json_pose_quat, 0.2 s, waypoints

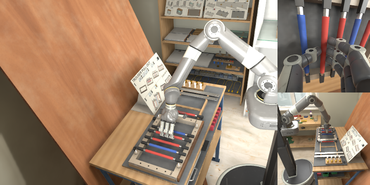R 594 108 930, 7 26 -96, 23 94 26, 11, tips 0 -18 175, 30 16 178, 0 16 178, -30 16 178. Base. Camera 372 1226 2060, 26 -78 -58, -97 -23 -12
{"arm": {"position": [0.594, 0.108, 0.930], "rotation": [0.019, 0.117, 0.984, 0.132], "gripper": 0.011, "thumb": [0.000, -0.018, 0.175], "index": [0.030, 0.016, 0.178], "middle": [0.000, 0.016, 0.178], "ring": [-0.030, 0.016, 0.178]}, "base": [0.000, 0.000, 0.000]}

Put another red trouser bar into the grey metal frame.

{"arm": {"position": [0.594, 0.108, 0.923], "gripper": 0.000, "thumb": [0.000, -0.012, 0.173], "index": [0.030, 0.013, 0.177], "middle": [0.000, 0.011, 0.177], "ring": [-0.030, 0.012, 0.177]}}
